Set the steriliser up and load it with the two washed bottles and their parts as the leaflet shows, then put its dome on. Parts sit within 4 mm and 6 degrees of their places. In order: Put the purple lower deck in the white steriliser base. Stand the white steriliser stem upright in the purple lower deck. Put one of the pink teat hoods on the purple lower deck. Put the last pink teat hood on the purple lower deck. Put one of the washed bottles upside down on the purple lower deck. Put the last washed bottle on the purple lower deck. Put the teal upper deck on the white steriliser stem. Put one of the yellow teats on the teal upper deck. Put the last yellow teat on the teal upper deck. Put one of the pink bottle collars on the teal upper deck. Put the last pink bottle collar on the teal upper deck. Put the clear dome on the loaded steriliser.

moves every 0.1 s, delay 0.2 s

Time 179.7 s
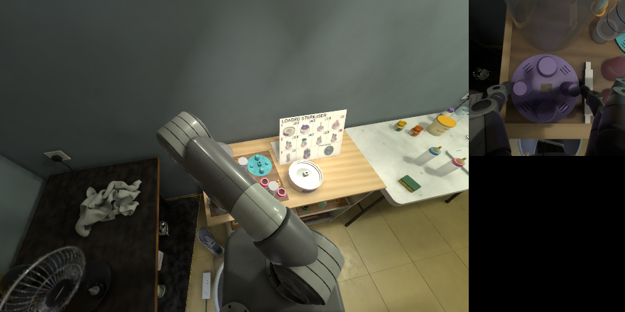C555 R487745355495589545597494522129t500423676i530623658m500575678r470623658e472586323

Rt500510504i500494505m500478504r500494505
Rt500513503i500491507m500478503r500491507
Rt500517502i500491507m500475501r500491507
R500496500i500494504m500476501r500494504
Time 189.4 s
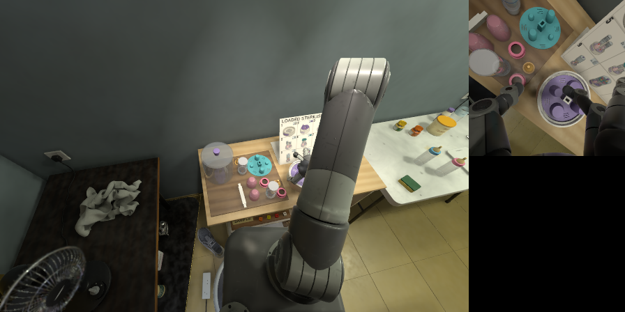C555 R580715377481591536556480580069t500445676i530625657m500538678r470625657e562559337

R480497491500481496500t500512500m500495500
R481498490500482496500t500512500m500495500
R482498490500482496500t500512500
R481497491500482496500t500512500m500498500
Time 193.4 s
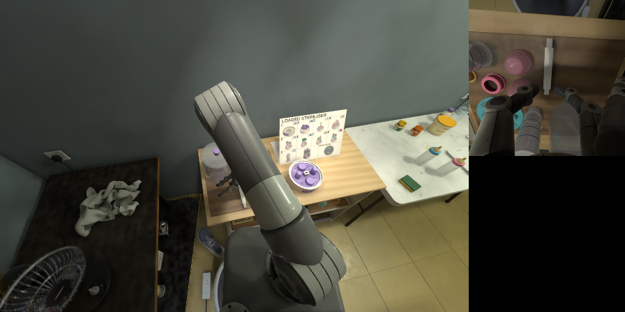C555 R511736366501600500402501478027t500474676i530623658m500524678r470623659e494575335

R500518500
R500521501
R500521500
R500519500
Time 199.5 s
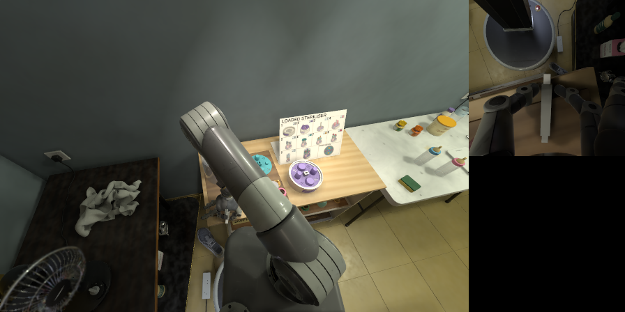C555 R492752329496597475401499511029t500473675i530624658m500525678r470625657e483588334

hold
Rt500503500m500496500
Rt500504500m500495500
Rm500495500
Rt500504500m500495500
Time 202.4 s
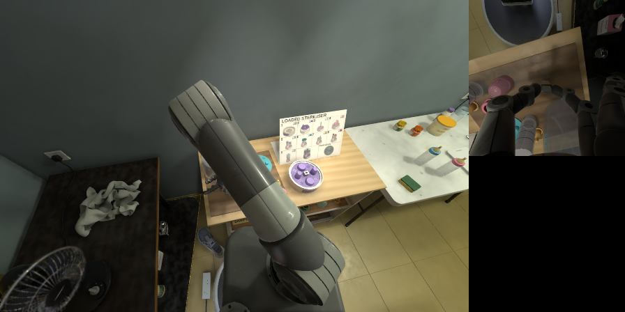C555 R494725354496600492401497512018t500477676i530615665m500518678r470618663e486566322

Rt500513496i500504496m500482493r500497502
Rt500522491i500501499m500468484r500494504
Rt500528486i500498502m500459476r500492506
R500498500i500497502m500460477r500492505
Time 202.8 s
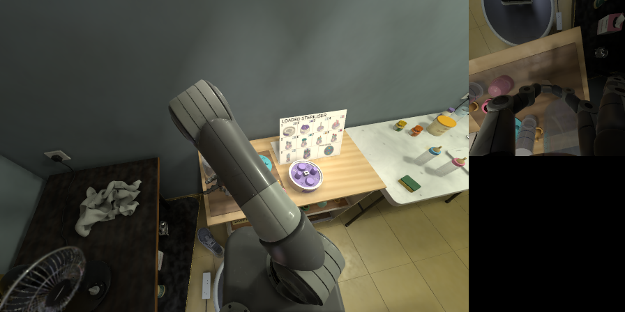C555 R494725354496600492401497511015t500479675i530615665m500517677r470616664e485566322

R501491500t500526487i500497502m500461478r500492505
R504483501501501501500t500525488i500496502r500492505
R512477504504506503500i500495503r500492505
R521474507506511506500i500494504r500492504e539469502
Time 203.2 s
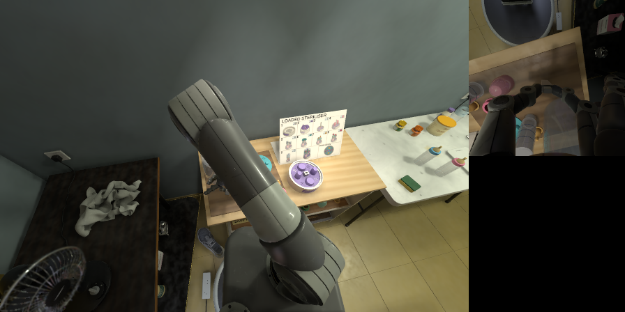C555 R494722354496600492401497512013t500480675i530611668m500517677r470606670e487562320

R524475509506514507500i500493504e545470504
R522478510506516506500
R518483510505517505500i500497501r500497501
R516486510504517505500i500497501
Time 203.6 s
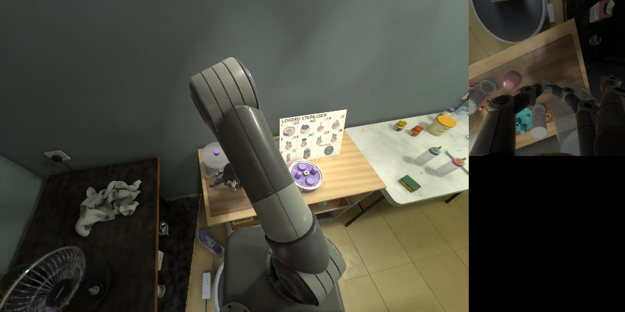C555 R502712358487599502405487528013t500480675i530603673m500517677r470597675e503550320

R516489511503517505500i500496502
R516490512503518505500i500495502
R515491513503518504500
R514492513502518504500
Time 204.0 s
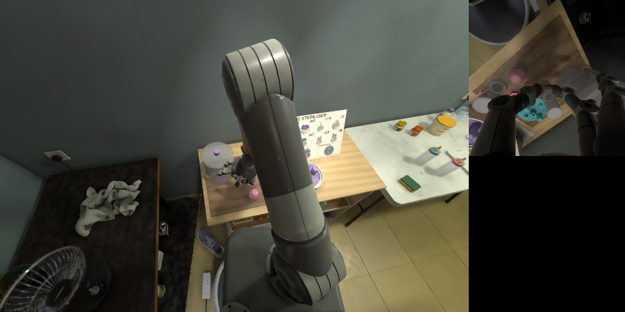C555 R510706363482598512417478551013t500480675i530598675m500517677r470595676e514545321

R514493513502518504500
R515493515502518505500
R516493515502517505500
R516494515501518504500
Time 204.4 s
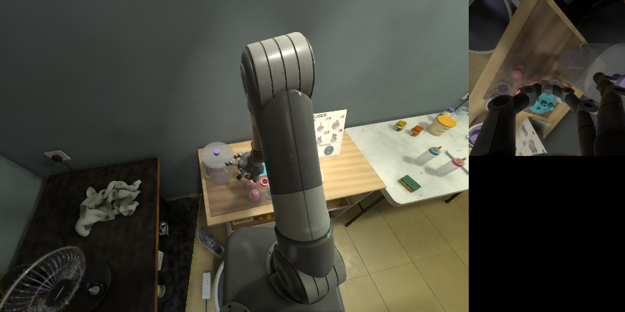C555 R516702369480596521436471571013t500480675i530595676m500517677r470595676e520544321

R517495515501518504500
R517495515501518504500
R518495514501518505500
R519495514501518505500
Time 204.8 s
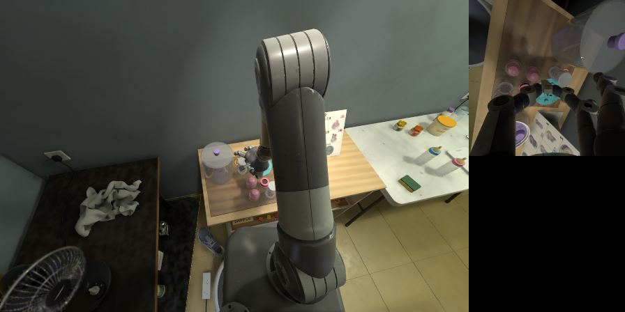C555 R524700376480594528460466585013t500480675i530595676m500517677r470595676e526543322

R519495514501518505500e508501502
R519496515501517505500e507501502
R521497514501517504500e510501503
R522497513500518505500e512500503
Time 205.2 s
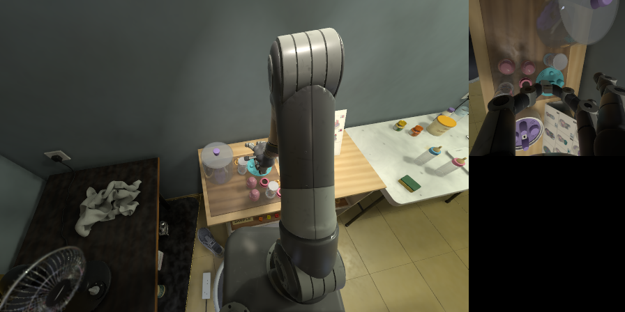C555 R533697383482592535491463592013t500480675i530595676m500517677r470595676e530543323

R523496512500518505500
R524496512500518505500
R525497512501518505500
R526498511500517505500
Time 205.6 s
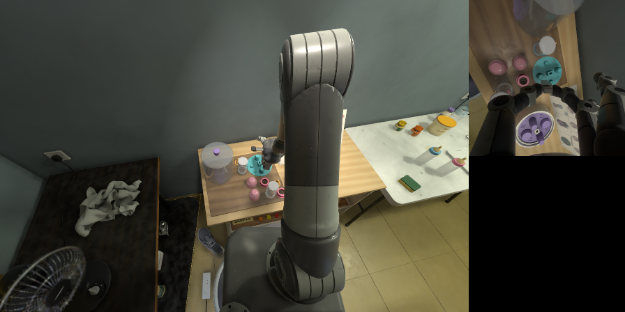C555 R542696388485591539516464592013t500480675i530595676m500517677r470595676e536543324

R527498509500517505500
R529498508500518505500e514502502
R530498507500518506500e514502502
R531498506500518506500e516502502
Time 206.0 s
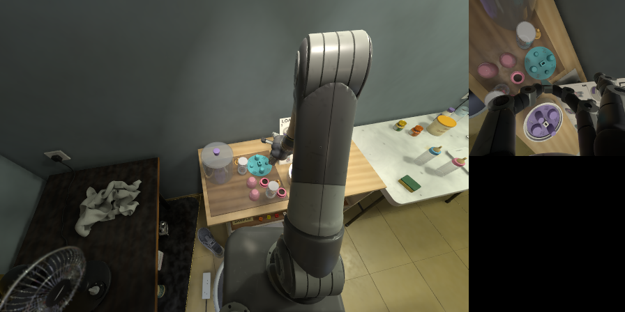C555 R553695393489590542543466584013t500480675i530595676m500517677r470595676e542544325

R533500504499518505500e518502502
R534501501498517505500e518503501
R535501499499517506500
R536501497499517506500
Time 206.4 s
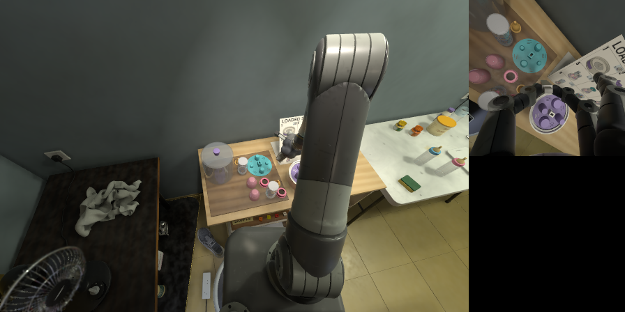C555 R568695395493590543567472569013t500480675i530595676m500517677r470595676e550546326

R538502494498517506500
R540504491497518506500
R541506487497517506500
R541507483496516506500
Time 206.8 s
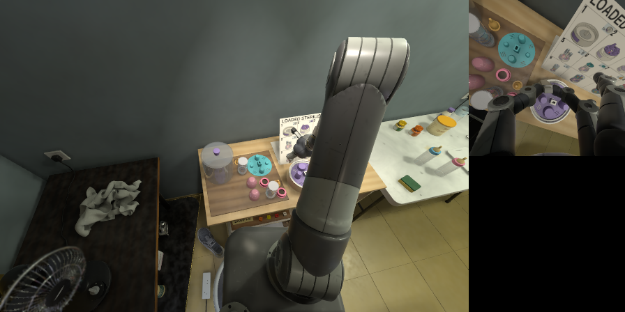C555 R584696393495590542585481549013t500480675i530595676m500517677r470595676e559547326

R539507478496515506500
R535508476496513506500
R525507480497509505500
R516505487498505503500
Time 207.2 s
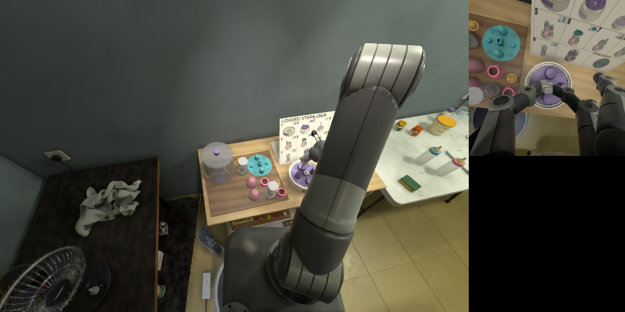C555 R602699385497592538596492528013t500480675i530595676m500517677r470595676e567550327

R507502494498502501500
R501500498499501500500
hold
hold
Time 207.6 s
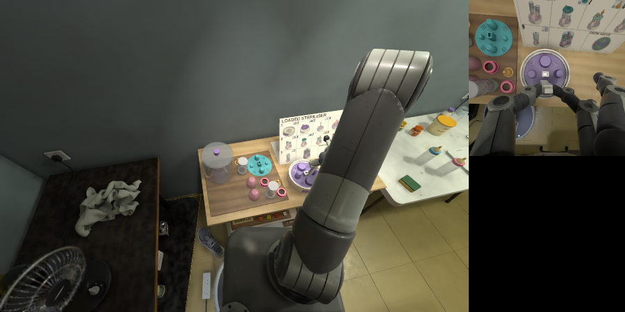C555 R608701380495593535598497521013t500480675i530595676m500517677r470595676e569552327

R499500507500499498500
R497501514500498496500
R495504517500498495500
R496507517500499495500
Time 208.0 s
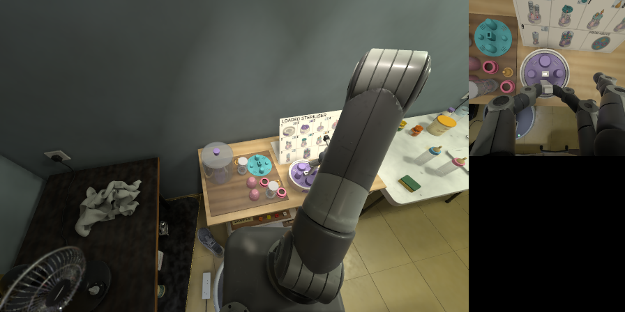C555 R607701382497593535597495522013t500480675i530595676m500517677r470595676e567552329

R498510511
R499511503
R500509500500500500500
R500508499
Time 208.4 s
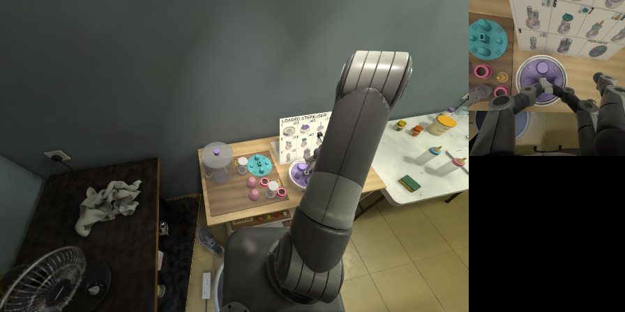C555 R606705387501594535597490523013t500480675i530595676m500517677r470595676e567555332

R500509500
R500511500
R500510500
R500508500
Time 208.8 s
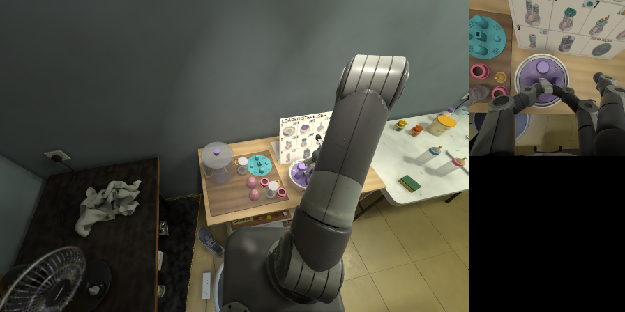C555 R606709387501594535597490523013t500480675i530595676m500517677r470595676e569558334

R500504500
hold
hold
hold
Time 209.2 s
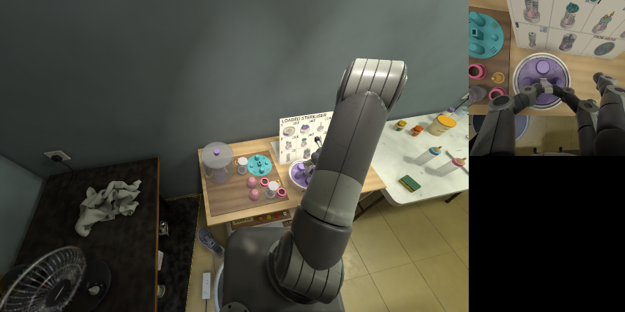C555 R606712388501594535597490524013t500480675i530595676m500517677r470595676e570560335

Rt500514495m500478491
R500500500t500501500m500499500
Rt500499500m500501500
Rt500498500m500502500
Rt500497499m500502499
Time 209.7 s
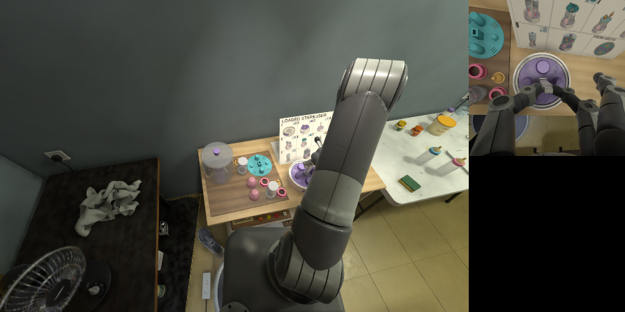C555 R606711387501594535597490523017t500478675i530595676m500519678r470595676e570559334

hold
R500498500t500497500i500502499m500503500r500502499
R500491500t500488501i500515492m500513501r500514492
R499482500t500483501i500520489m500518501r500520489
R494476499500501500500i500519488r500518489
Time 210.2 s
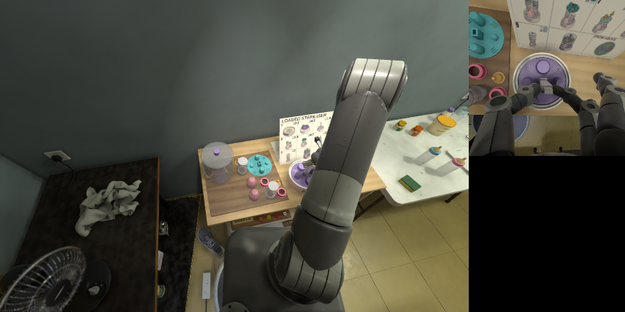C555 R606711387501594535597490523023t500475675i530597675m500522677r470596675e569558334

R486475497500502500500i500514489m500508500r500513491
R471483493501506500500i500510492r500510492
R458493491501509501500t500498500r500508494
R457501489501511501500m500501500e477490496
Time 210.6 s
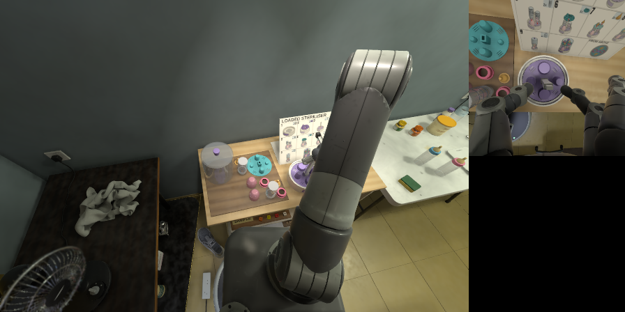C555 R602701387502593536597490520055t500460676i530619661m500538678r470618662e562550328

R462505490501510501500t500499500i500501499e467497505
R464507491501510501500
R463508491501511500500
R462508490502512500500
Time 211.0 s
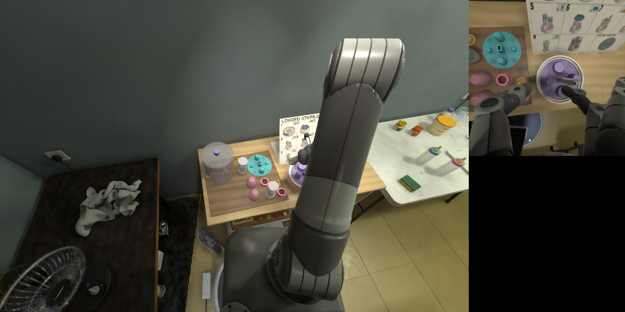C555 R584701382506593537600491505057t500459676i530624658m500539678r470625657e549547328

R459508490502513500500i500502498
R458509489502514500500
R458509488503514501500e440511497
R457510488503515501500
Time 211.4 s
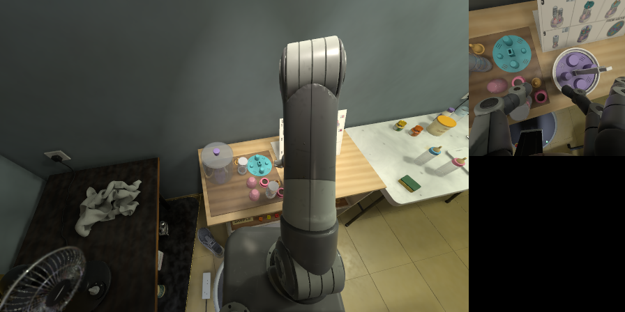C555 R567705378513592537599492485057t500459676i530623659m500539678r470624657e526550330

R455511487502515500500
R453513484502515500500i500503497
R453515482503516500500
R459519479503515500500
